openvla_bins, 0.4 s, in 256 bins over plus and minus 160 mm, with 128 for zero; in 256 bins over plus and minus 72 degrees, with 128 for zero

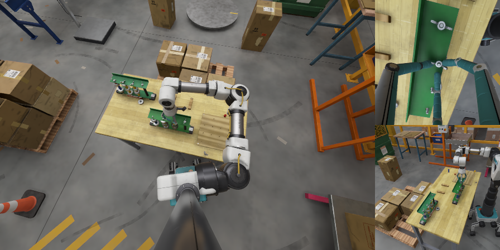R -102 -33 927, -1 35 94, -51 81 -31, 23, tips 0 -17 199, 16 9 200, -15 9 199. Base. Camera 1041, 0 -36 -93

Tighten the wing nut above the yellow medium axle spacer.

129 129 128 128 131 135 26 128 131 127 125 127 127 132 126 128 128 128 128
